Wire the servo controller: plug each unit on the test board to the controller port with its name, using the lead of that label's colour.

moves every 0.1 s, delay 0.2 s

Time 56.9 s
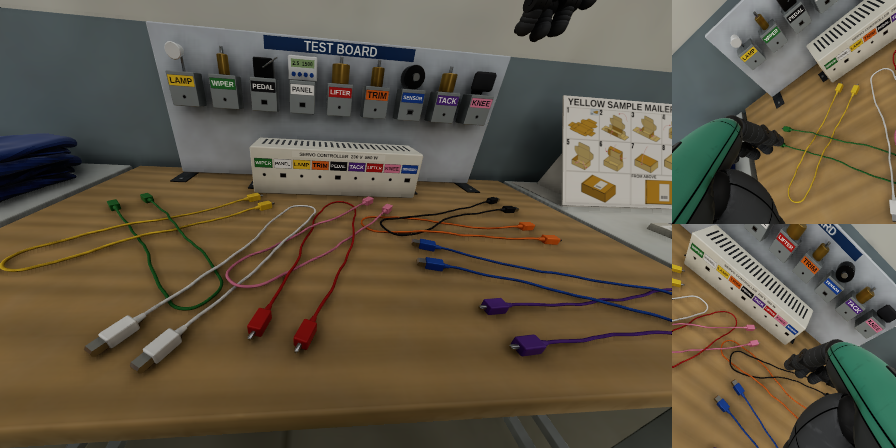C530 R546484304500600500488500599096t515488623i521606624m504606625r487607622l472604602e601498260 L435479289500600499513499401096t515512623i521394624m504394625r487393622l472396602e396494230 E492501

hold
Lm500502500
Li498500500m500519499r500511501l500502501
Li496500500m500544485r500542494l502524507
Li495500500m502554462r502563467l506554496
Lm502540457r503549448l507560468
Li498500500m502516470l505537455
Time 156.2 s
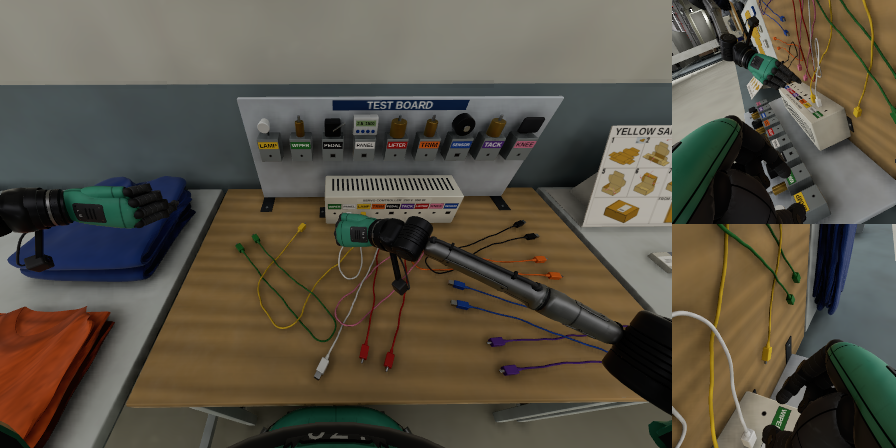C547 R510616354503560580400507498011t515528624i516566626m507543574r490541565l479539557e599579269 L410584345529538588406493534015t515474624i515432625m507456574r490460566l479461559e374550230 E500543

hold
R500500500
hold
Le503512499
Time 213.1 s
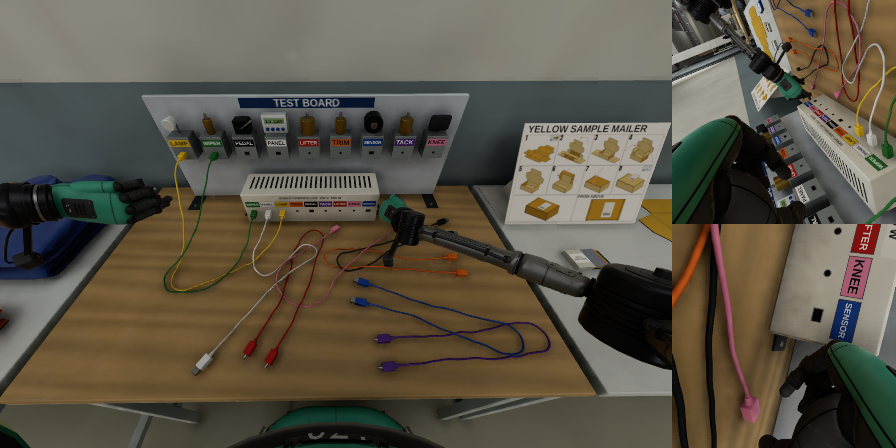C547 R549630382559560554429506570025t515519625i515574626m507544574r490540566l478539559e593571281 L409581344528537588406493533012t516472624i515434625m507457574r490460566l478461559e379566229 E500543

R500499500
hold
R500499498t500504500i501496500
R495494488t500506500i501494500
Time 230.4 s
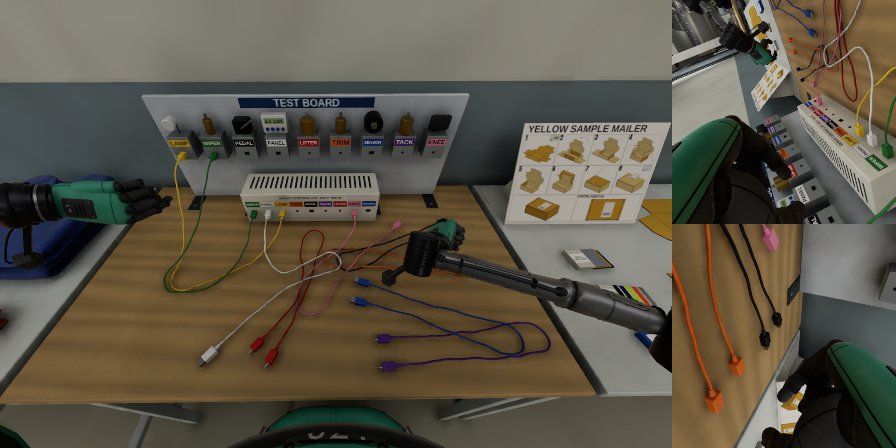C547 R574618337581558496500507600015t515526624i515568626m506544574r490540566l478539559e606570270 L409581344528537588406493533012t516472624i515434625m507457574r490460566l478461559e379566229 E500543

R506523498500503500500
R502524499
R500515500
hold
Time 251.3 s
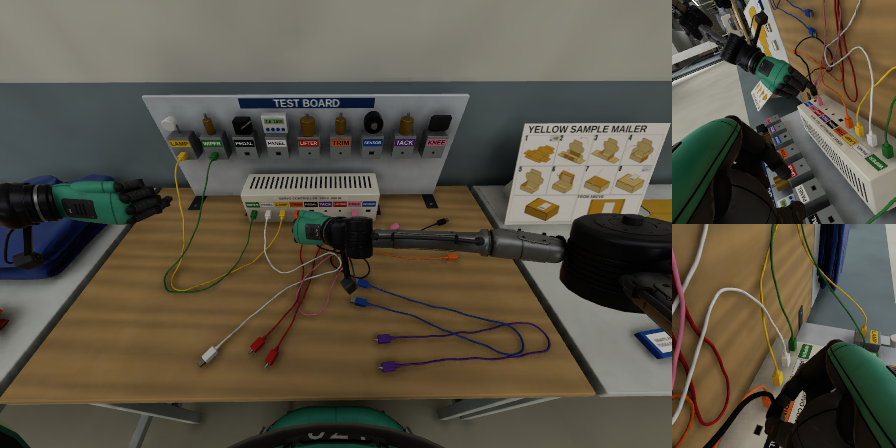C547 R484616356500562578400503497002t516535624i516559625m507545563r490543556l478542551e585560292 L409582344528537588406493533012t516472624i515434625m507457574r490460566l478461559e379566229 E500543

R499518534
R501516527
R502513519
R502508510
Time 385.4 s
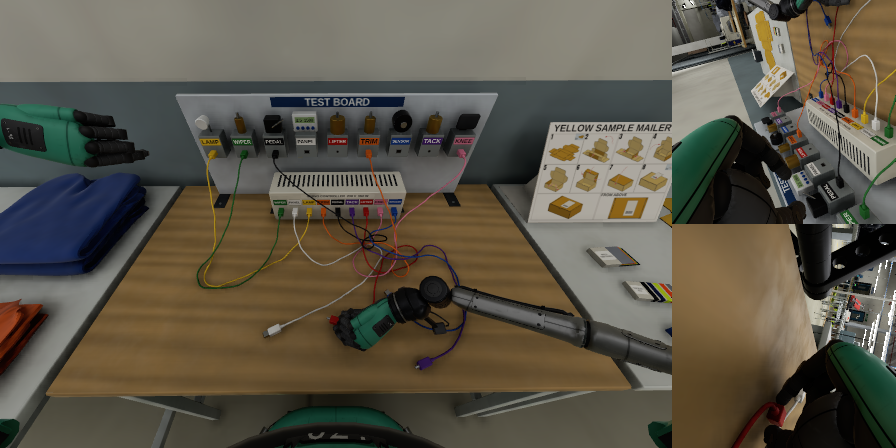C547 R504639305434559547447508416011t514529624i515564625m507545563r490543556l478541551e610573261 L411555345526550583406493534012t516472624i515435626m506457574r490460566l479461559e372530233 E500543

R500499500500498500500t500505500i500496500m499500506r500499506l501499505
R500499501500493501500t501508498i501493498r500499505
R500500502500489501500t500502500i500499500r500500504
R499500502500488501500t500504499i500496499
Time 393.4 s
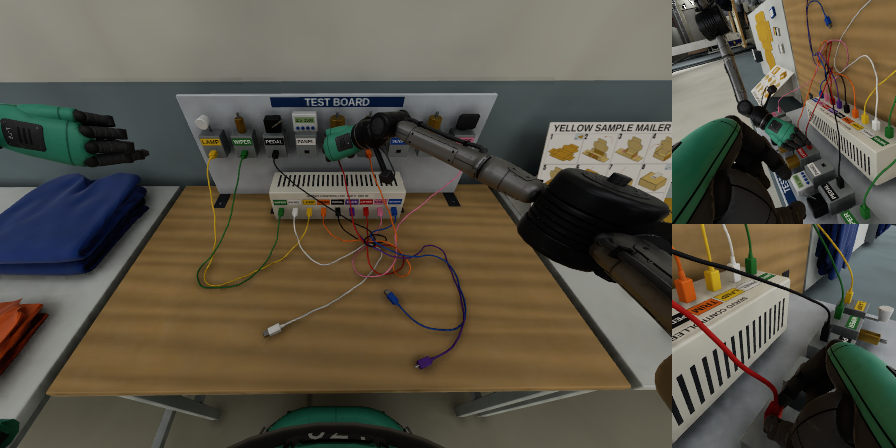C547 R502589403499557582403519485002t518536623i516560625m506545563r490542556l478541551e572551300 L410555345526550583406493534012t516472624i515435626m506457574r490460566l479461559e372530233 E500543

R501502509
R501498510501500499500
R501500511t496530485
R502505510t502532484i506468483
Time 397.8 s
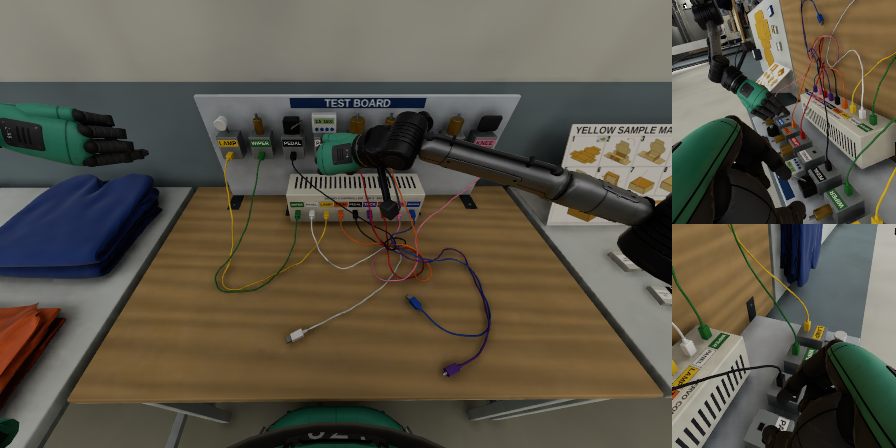C547 R501577368503560580400507499012t515528624i515565625m506544574r490540566l478539560e595548291 L410555345526550583406493534012t516472624i515435626m506457574r490460566l479461559e371530233 E500543

R494500501
hold
hold
hold
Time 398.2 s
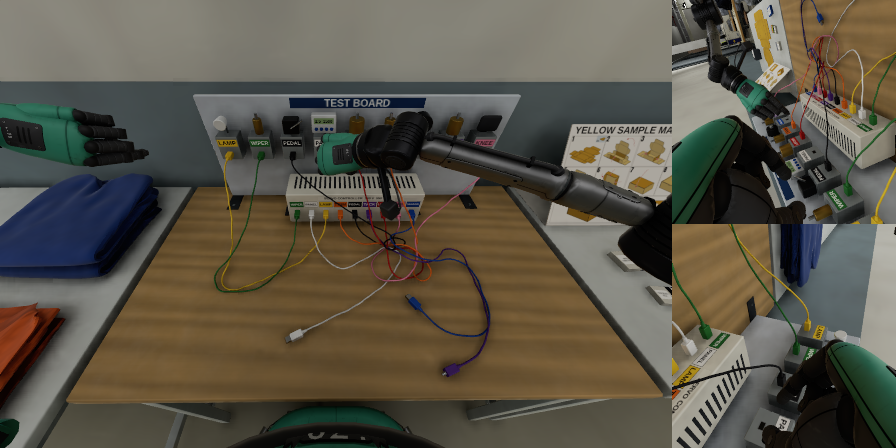C547 R501577368503560580400507499012t515528624i515565625m506544574r490540566l478539560e597548290 L411556345526550583406494534012t516472624i515435626m506457574r490460566l479461559e373530232 E500543

R501500499500499500500i500501500
R498504493500495500500t500498500i500502500
R496507487500489500500i500502500
R496510481500485500500
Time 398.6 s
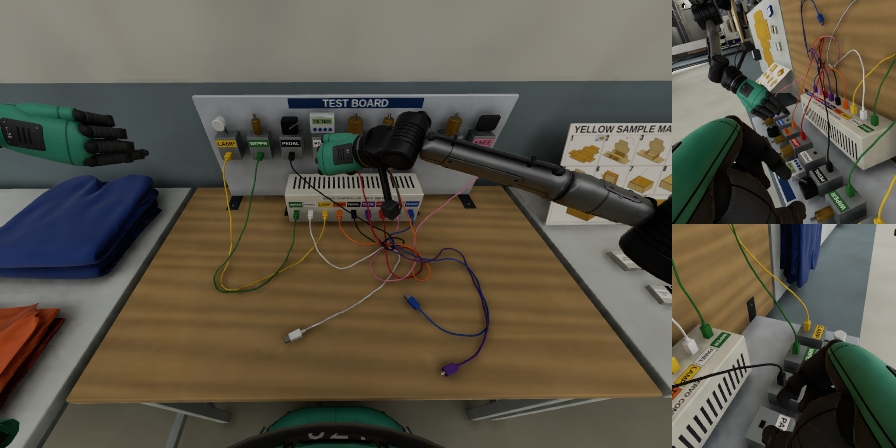C547 R501577367502560580400507497012t515527624i515566625m506544574r490540566l478539560e596548290 L410555345526550583406493534012t516472624i515435626m506457574r490460566l479461559e372530233 E500543

R497511478500482500500
R497513476500481499500
R496513477500480499500
R495513477499480500500
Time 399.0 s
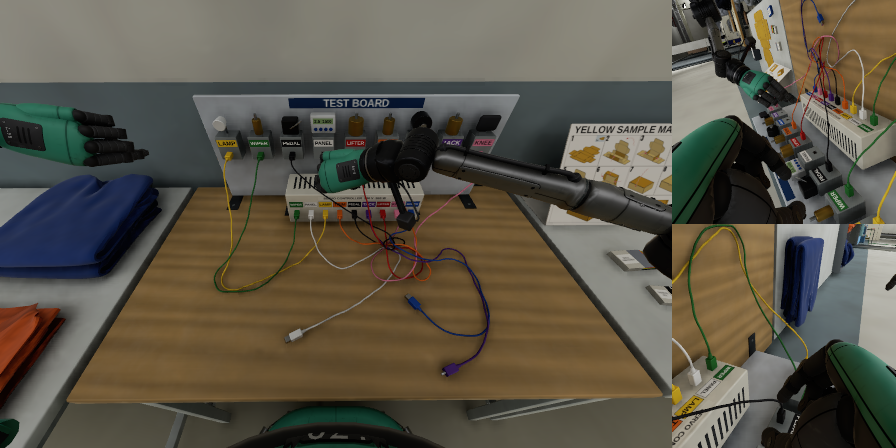C547 R498582359484560579404508474015t515526624i515567626m506544574r490540566l478539560e600547287 L410555345526550583406493534012t516472624i515435626m506457574r490460566l479461559e372530233 E500543

R495513477499480500500
R495513477500480500500
R496512478500480500500
R496513478500481500500
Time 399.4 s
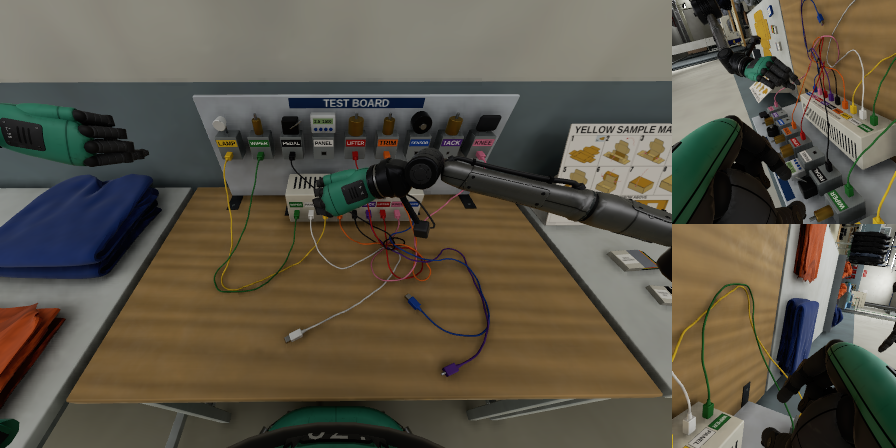C547 R496588348463560571415509448015t515526624i515567626m506544574r490540566l478539560e603549284 L411555345526550583406493534012t516472624i515435626m506457574r490460566l479461559e372530233 E500543

R495513478500481499500
R494512478500480499500
R495512478499480499500e493508503
R495513478499481499500e492507504
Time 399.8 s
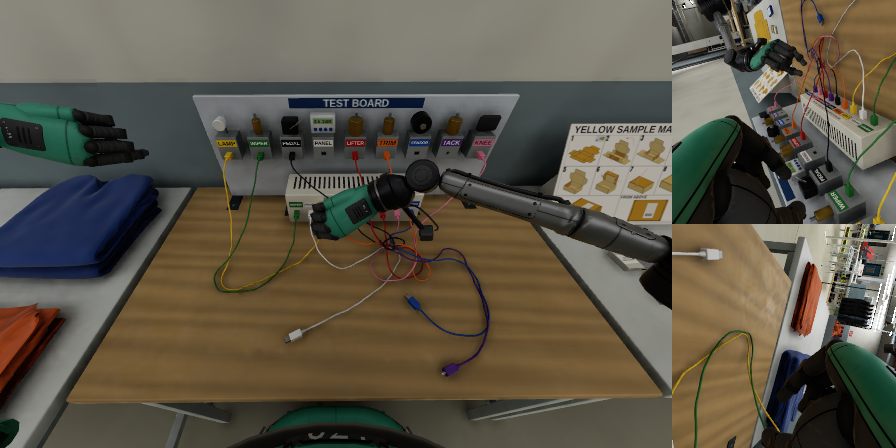C547 R493593338445560557434509426015t515526624i515567626m506544574r490540566l478539560e602555283 L411555345526550583406493534012t516472624i515435626m506457574r490460566l479461559e372530233 E500543

R495513479500481500500e490507505
R494513478500480500500
R495513479499481499500
R494512479499481499500
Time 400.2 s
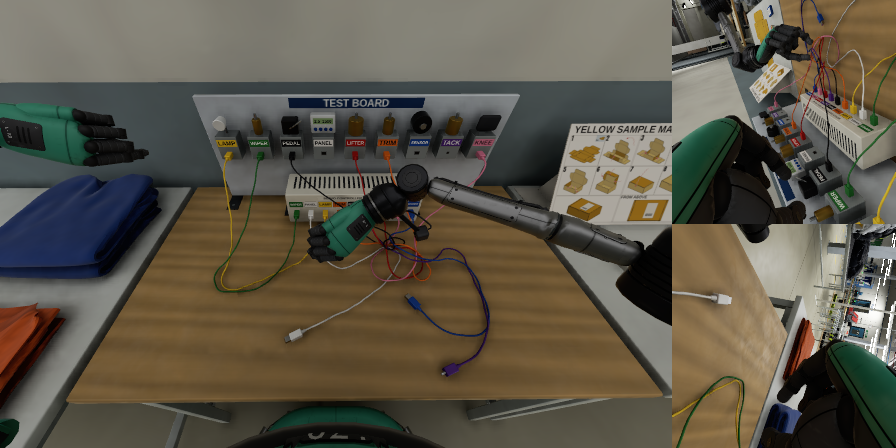C547 R490599328431561539458509410015t515526624i515567626m506544574r490540566l478539560e599559284 L411555345526550583406493534012t516472624i515435626m506457574r490460566l479461559e372530233 E500543

R494512479500481499500
R494513479500481499500
R494513479499481499500
R494512478499481499500e481503509
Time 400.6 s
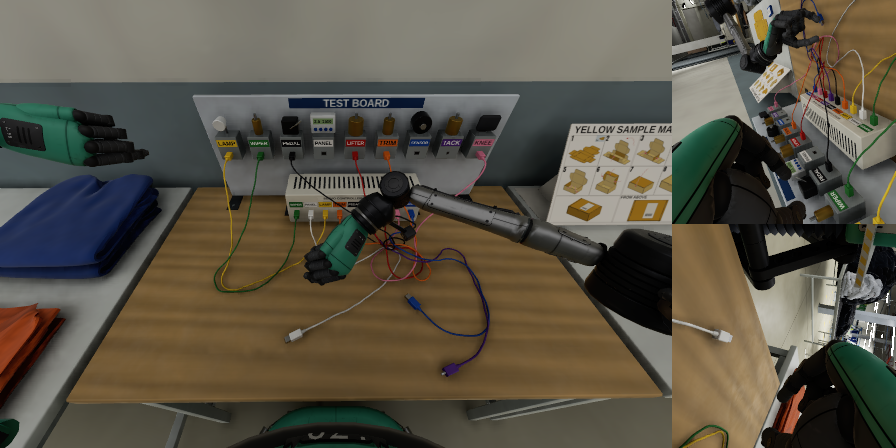C547 R488605318424562517486510402015t515526624i515567626m506544574r490540566l478539560e593562287 L411555345526550583406493534012t516472624i515435626m506457574r490460566l479461559e372530233 E500543

R494512478499481499500e480502510
R493513479499481499500e479503509
R493513479500481499500
R493512481500481499500
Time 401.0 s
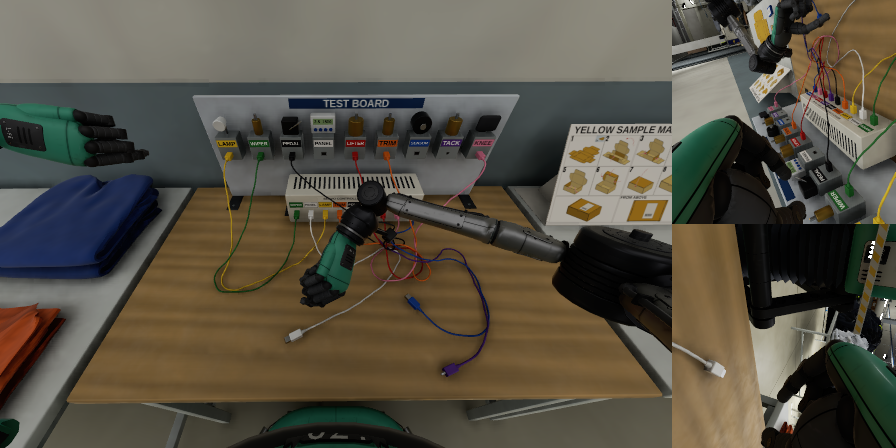C547 R485611308423563494514508401015t515526624i515567626m506544574r490540566l478539560e586564290 L411555345526550583406493534012t516472624i515435626m506457574r490460566l479461559e372529233 E500543

R494515483499482499500
R495519487499488499500
R497523490500493499500
R499526495
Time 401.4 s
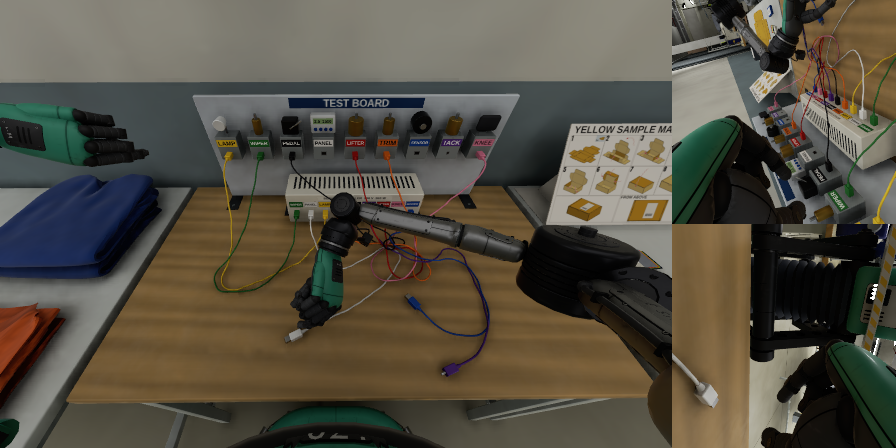C547 R482617299428564473540507409015t515526624i515567626m506544574r490540566l478539560e575566293 L411555345526550583406493534012t516472624i515435626m506457574r490460566l479461559e372530233 E500543

R500525498e493507498
R500515500
R500505500
hold
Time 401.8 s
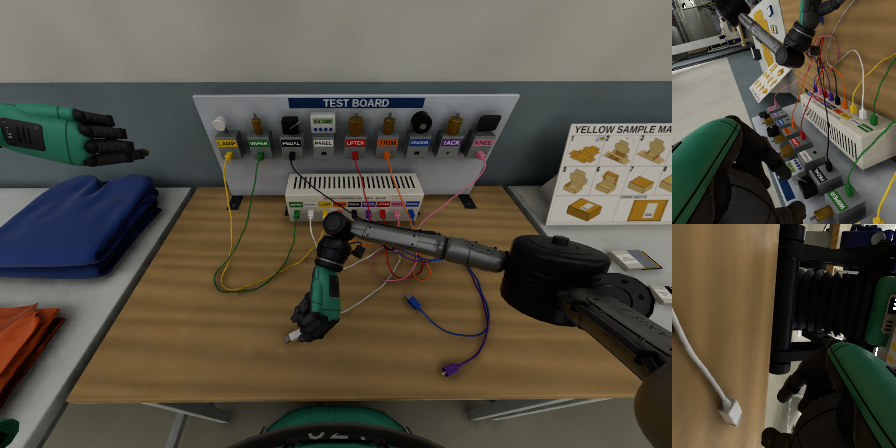C547 R482628297429564470544507410015t515526624i515567626m506544574r490540566l478539560e571570292 L411555345526550583406493534012t516472624i515435626m506457574r490460566l479461559e372530233 E500543

hold
R500505505500499501500e495506498
R500510509500497502500e486526486
R499513508500497502500e478544472
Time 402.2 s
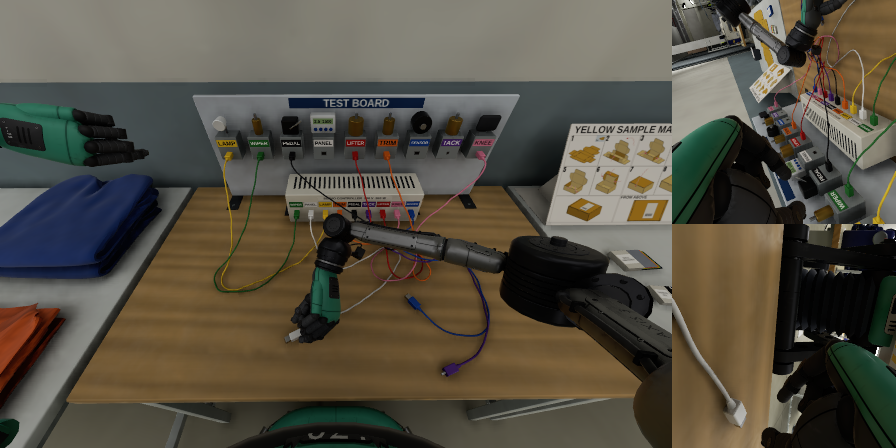C547 R482628297429564470544507410015t515526624i515567626m506544574r490540566l478539560e570571292 L411555345526550583406493534012t516472624i515435626m506457574r490460566l479461559e372530233 E500543

R498512504500499501500e471549461
R500508501500501500500e477534469
Re490514486
hold
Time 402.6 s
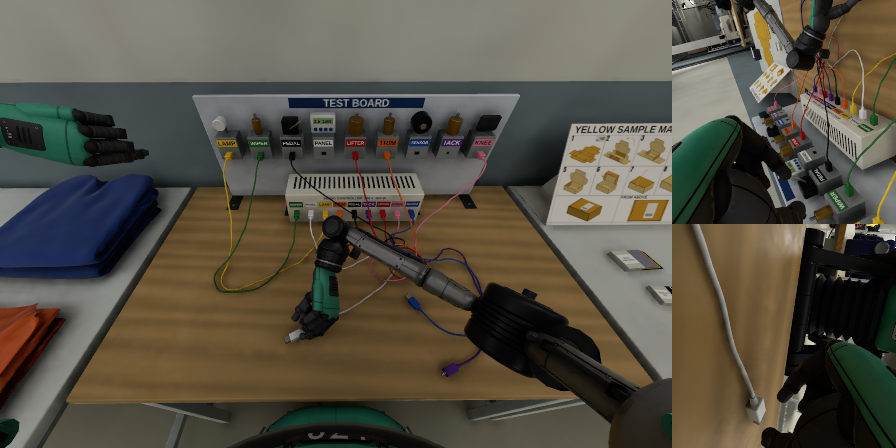C547 R481633300429562467547507412015t515526624i515567626m506544574r490540566l478539560e562586282 L411555345526550583406493534012t516472624i515435626m506457574r490460566l479461559e372530233 E500543

R500500500500500500500
R501499500
R503491501e506497504
R505480503e512492508
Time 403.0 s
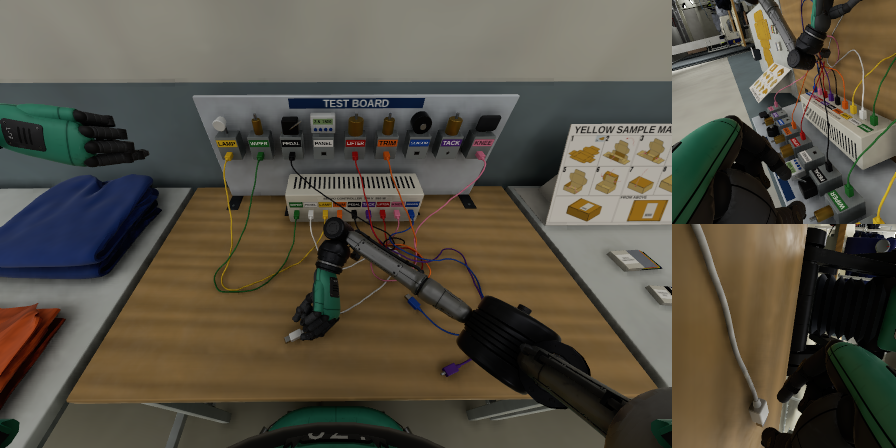C547 R482634300429562468546507412015t515526624i515567626m506544574r490540566l478539560e559589278 L411555345526550583406493534012t516472624i515435626m506457574r490460566l479461559e372530233 E500543

R506475504e514489510
R506477503e513488510
R504486502e508491507
R502495500
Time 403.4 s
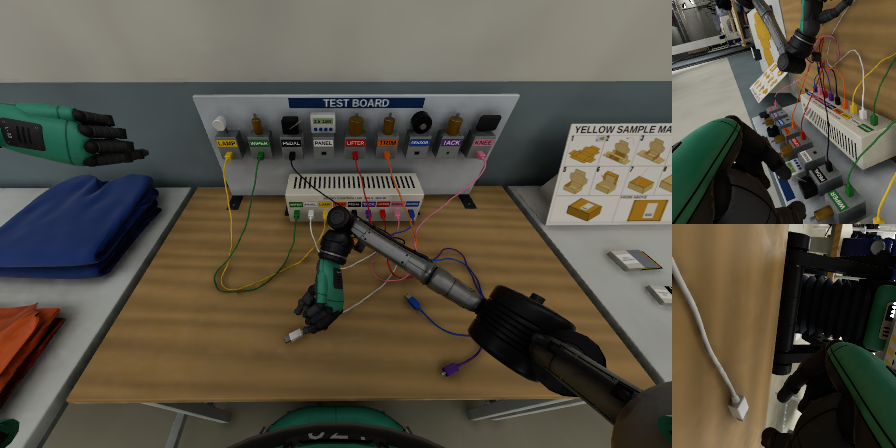C547 R484626301429563468546508411015t515526624i515567626m506544574r490540566l478539560e563587281 L411555345526550583406493534012t516472624i515435626m506457574r490460566l479461559e372530233 E500543

hold
hold
R497507499499502500500
R495514497499504501500
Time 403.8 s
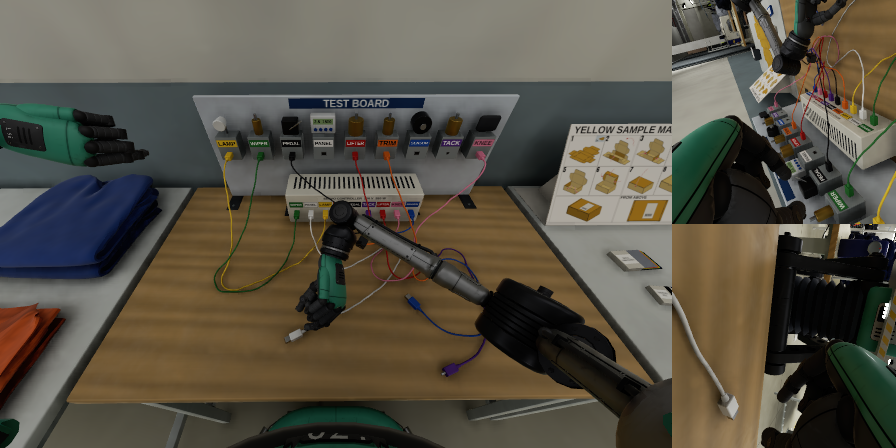C547 R485623301429562468546507412015t515526624i515567626m506544574r490540566l478539560e566584283 L411555345526550583406493534012t516472624i515435626m506457574r490460566l479461559e372530233 E500543

R495518496500505501500
R496518497500505500500
R496518497500504500500
R495517497500503501500e499501499
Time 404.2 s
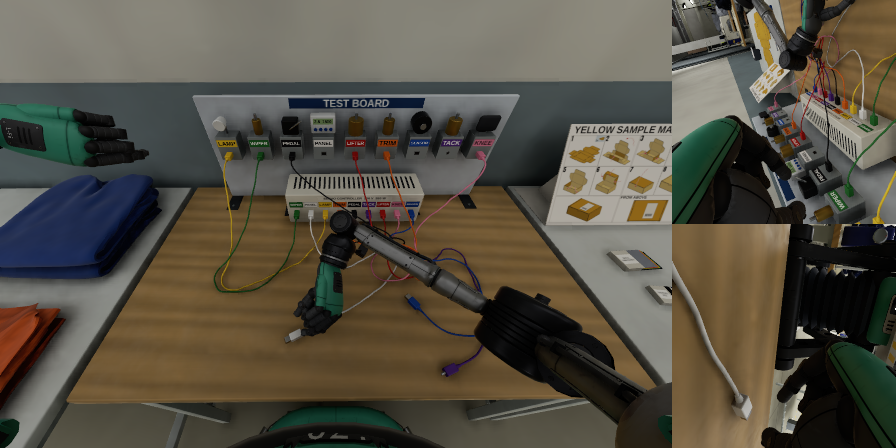C547 R483629300427562472541507409015t515526624i515567626m506544574r490540566l478539560e565586281 L411555345526550583406493534012t516472624i515435626m506457574r490460566l479461559e372530233 E500543

R495517497e499497503
R496515499e497498503
R498509499
hold
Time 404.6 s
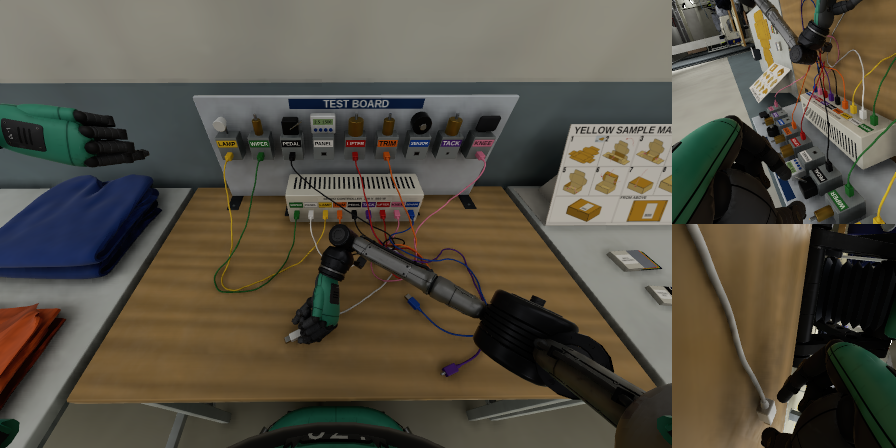C547 R480637299425561474538507408015t515526624i515567626m506544574r490540566l478539560e565587280 L411555345526550583406493534012t516472624i515435626m506457574r490460566l479461559e372530233 E500543

hold
hold
R500500500500501500500t500503500i500497500
R500501500t500505500i500495500
Rt500505500i500495500
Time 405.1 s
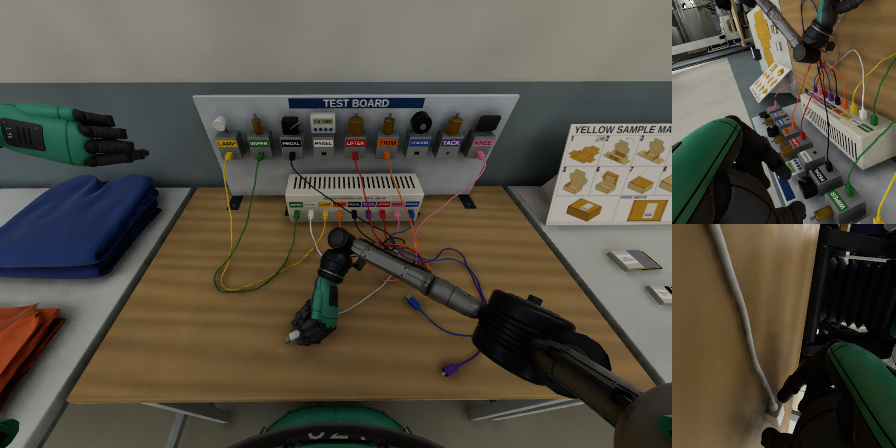C547 R480639299425561474538507408015t515526624i515567626m506544574r490540566l478539560e564587280 L411555345526550583406493534012t516472624i515435626m506457574r490460566l479461559e372530233 E500543

Rt500505500i501495500
Rt500503499i501496499
Rt501514496i502485495m500500498r500500498l501500498
Rt502522492i504478491m500500497r500500497
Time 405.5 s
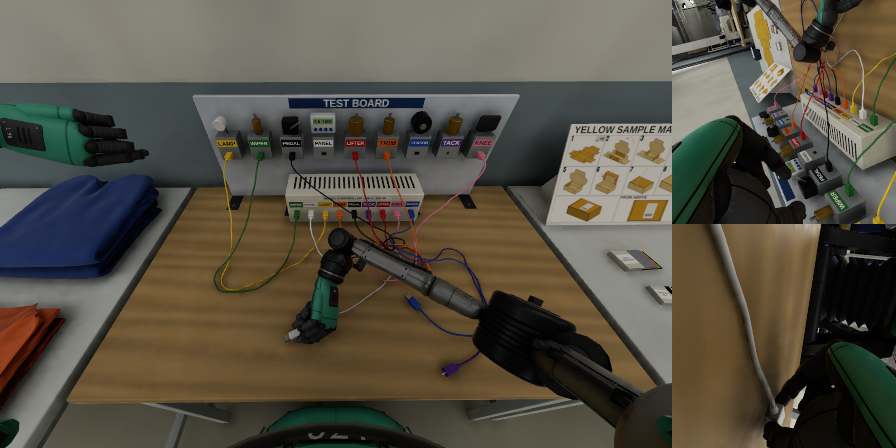C547 R480639299425561475537507407006t515532624i516562626m506544574r490540566l478539560e564587280 L411555345526550583406493534012t516472624i515435626m506457574r490460566l479461559e372530233 E500543

Rt502525490i504476489m500500497l501501497
Rt502523491m500500497r500500497
R501501501500501499500t504521492i501477490m500500497r500500497l501500498
R501495501500503499500t506519493i501479491m500500497r500500497l500500498
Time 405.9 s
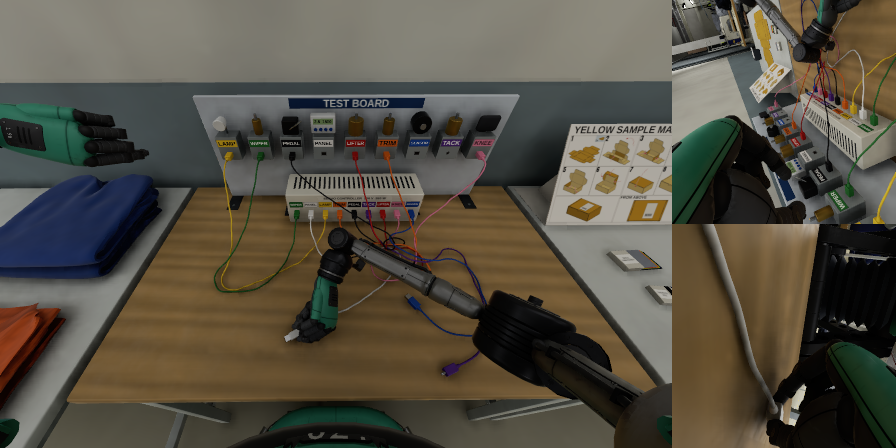C547 R480638299425561475537507407002t514535623i519559625m506544571r490540563l479540557e564587280 L411555345526550583406493534012t516472624i515435626m506457574r490460566l479461559e372530233 E500543

R501488500500504500500t506517494i502481493m500500497r500500497l500500498
R501483499500506501500t504514495i502484494m500500497l500500498
R500481498500507500500t503512496i498487495m500500497r500501497l500501498
R500481498500506500500t502509497i500490496m500500497l500501498
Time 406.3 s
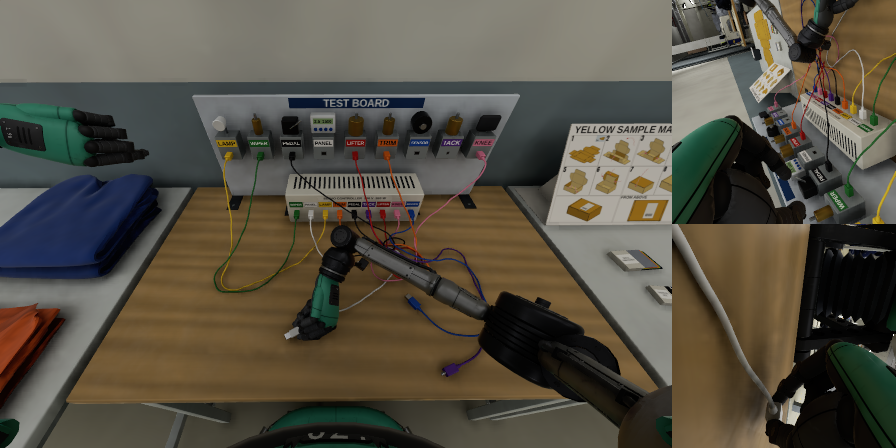C547 R480635299424561478533507406002t515534624i518559625m506544567r491540559l479540554e566588279 L411555345526550583406493534012t516472624i515435626m506457574r490460566l479461559e372530233 E500543

R500483499500506500500t501507498i500492497m500500497l500501498
R500490500m500501498r499501499
R500496500t501511497i502488496r499502499l500501499
Rt502516495i503484494
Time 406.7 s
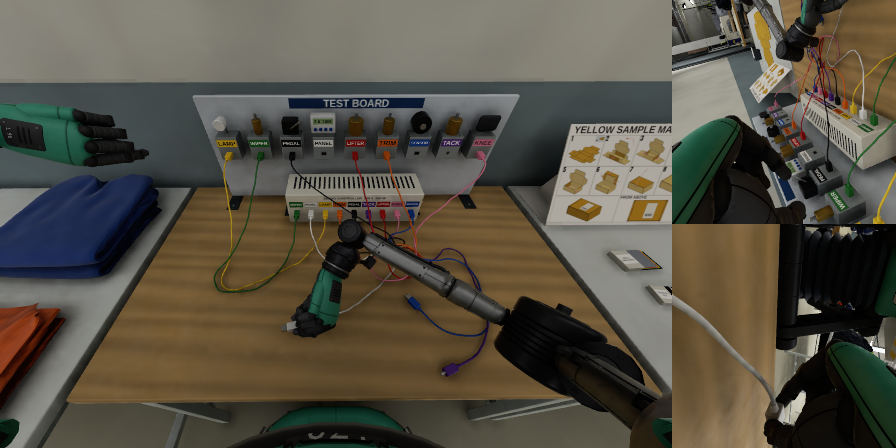C547 R480628299422561485524507403004t516533624i516560625m507544564r491541557l479541552e572588278 L411555345526550583406493534012t516472624i515435626m506457574r490460566l479461559e372530233 E500543

Ri503483494
R501499501500501500500t502520493i503480492
R502495508500505500500t504530486i506470485
R503491515500510500500t504532485i507468483
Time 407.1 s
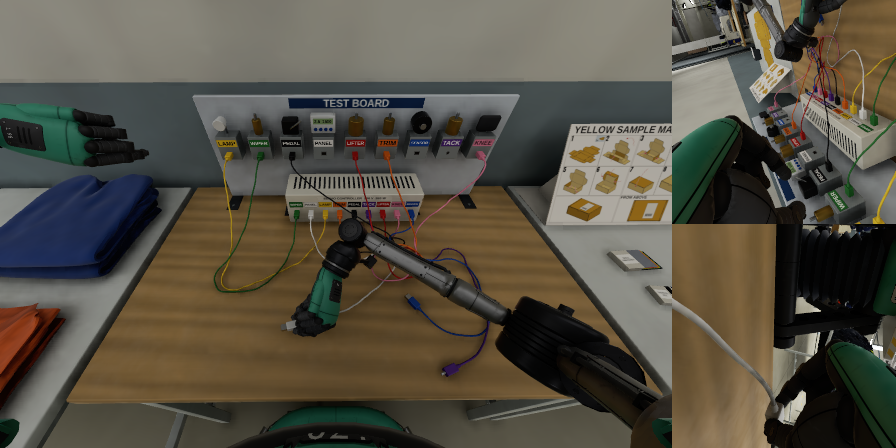C547 R480627299422561486523507403003t516534624i516559625m507545563r490542556l478542551e572588277 L411555345526550583406493534012t516472624i515435626m506457574r490460566l479461559e372530233 E500543

R503486522500514501500t504533484i507467482
R504484525500517501500
R504483527500518500500r500501500
R504482527500519500500e513495499
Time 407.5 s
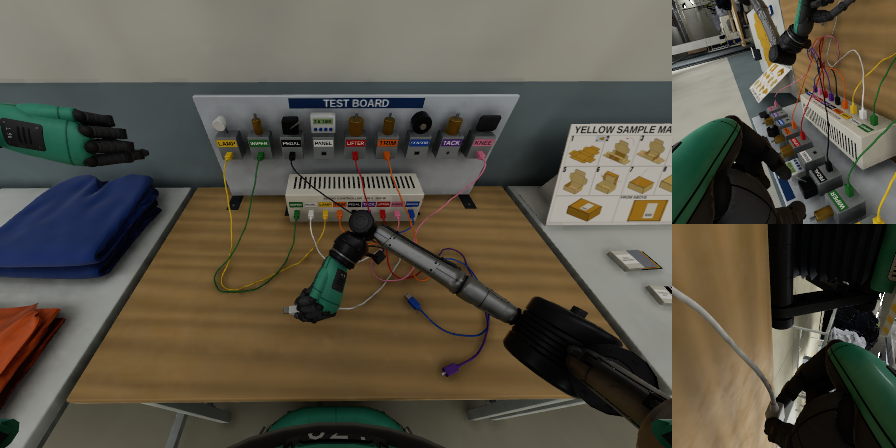C547 R481623307421561499507507400002t517535624i516559625m507545563r490542556l478542551e575587277 L411555345526550583406493534012t516472624i515435626m506457574r490460566l479461559e372530233 E500543

R504482527500519501500
R504482527500518501500
R504482527500518500500
R504482528501519500500
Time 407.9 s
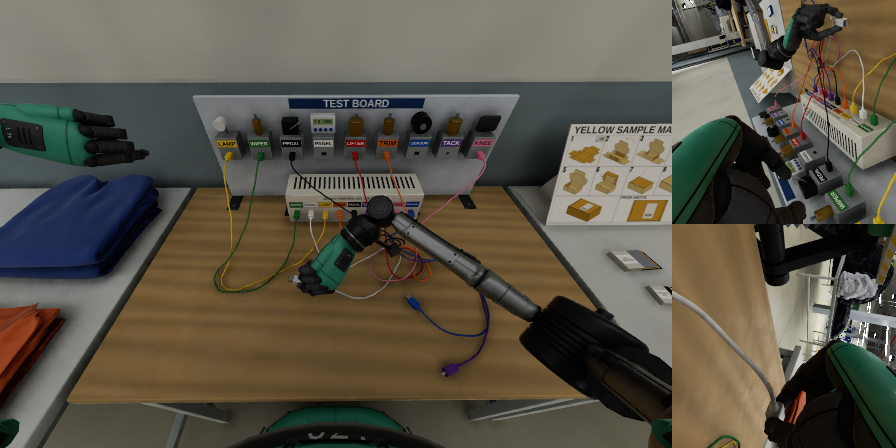C547 R483615320423560521479506402002t517535623i516559625m507545563r490543556l478542551e580586276 L411555345526550583406493534012t516472624i515435626m506457574r490460566l479461559e372530233 E500543

R503482528501519501500
R503482527500518501500t503532485
R503481527500518500500
R503481527500519500500
